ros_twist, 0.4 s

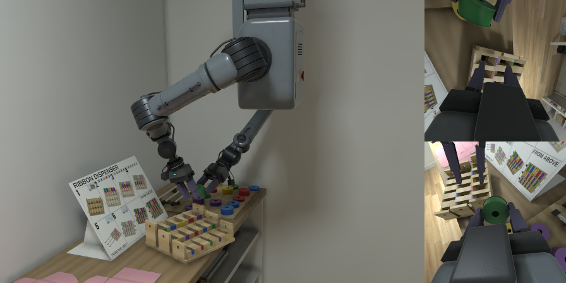R 319 -183 135, 41 74 -53, 87 -49 0, 56. L 323 -65 149, -38 -14 -91, -87 38 31, 44. Base. Camera -230 1409 677, 29 -94 -20, -96 -29 -3

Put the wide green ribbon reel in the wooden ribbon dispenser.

right_twist: {linear: {x: 0.000, y: 0.000, z: 0.000}, angular: {x: 0.00, y: 0.00, z: 0.00}}
right_gripper: {position: 0.046}
left_twist: {linear: {x: 0.010, y: -0.042, z: 0.016}, angular: {x: 0.09, y: 0.18, z: 0.70}}
left_gripper: {position: 0.044}
cmd_vel: {linear: {x: 0.000, y: 0.000}, angular: {z: 0.000}}
